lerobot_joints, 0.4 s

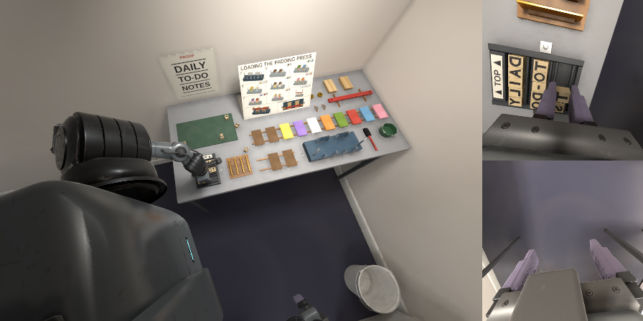R joints -23 13 -13 121 54 -99 -36, 275 -281 971, 0 0 -100, 0 -100 0, 94. L joints -49 38 -1 111 -31 -45 -134, 137 355 862, 10 -2 -100, -19 -98 0, 25. Torso joints 647. Base. Head 66 69. Camera 183 51 1754, 15 33 -93, 91 -41 0
{"right_j1.pos": -22.7, "right_j2.pos": 13.5, "right_j3.pos": -12.8, "right_j4.pos": 120.6, "right_j5.pos": 53.6, "right_j6.pos": -98.9, "right_j7.pos": -36.2, "right_grip.pos": 100, "left_j1.pos": -49.1, "left_j2.pos": 38.2, "left_j3.pos": -0.8, "left_j4.pos": 111.4, "left_j5.pos": -31.0, "left_j6.pos": -45.3, "left_j7.pos": -134.2, "left_grip.pos": 26, "t1.pos": 646.9, "forward.pos": 0.0, "left.pos": 0.0, "turn_left.pos": 0.0, "pan.pos": 65.9, "tilt.pos": 68.7}

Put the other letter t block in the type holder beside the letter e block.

{"right_j1.pos": -22.7, "right_j2.pos": 13.5, "right_j3.pos": -12.8, "right_j4.pos": 120.6, "right_j5.pos": 53.6, "right_j6.pos": -98.9, "right_j7.pos": -36.2, "right_grip.pos": 100, "left_j1.pos": -47.7, "left_j2.pos": 37.8, "left_j3.pos": -2.3, "left_j4.pos": 109.1, "left_j5.pos": -29.3, "left_j6.pos": -44.6, "left_j7.pos": -135.7, "left_grip.pos": 15, "t1.pos": 646.9, "forward.pos": 0.0, "left.pos": 0.0, "turn_left.pos": 0.0, "pan.pos": 65.9, "tilt.pos": 68.7}
